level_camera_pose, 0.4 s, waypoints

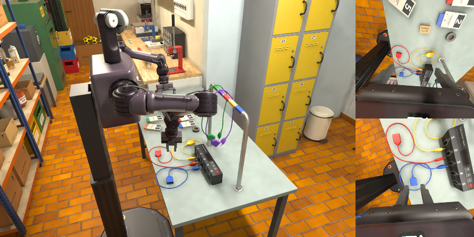R -64 887 1096, -5 98 17, 100 4 6, 30. L -103 807 1529, 11 93 -35, 95 0 30, 110. Base. Camera 1873, -2 53 85, 100 3 0
R484722524495598517600504506030 L474702632511593465595500530110 B500500500

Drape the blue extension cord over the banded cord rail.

R467753515498600504590500543027
